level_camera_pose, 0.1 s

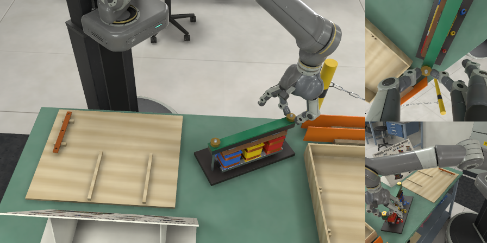R 336 829 770, 0 100 1, -65 0 76, 20, tips 0 -23 175, 30 95 176, 0 20 177, -30 94 176. Base. Camera 1795, 1 75 66, 100 -1 0
R584707442500600501435500576020t500500500i500500500m500500500r500500500 B500500500

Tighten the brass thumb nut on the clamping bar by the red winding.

R583707442500600500435500576022t500498500m500502500
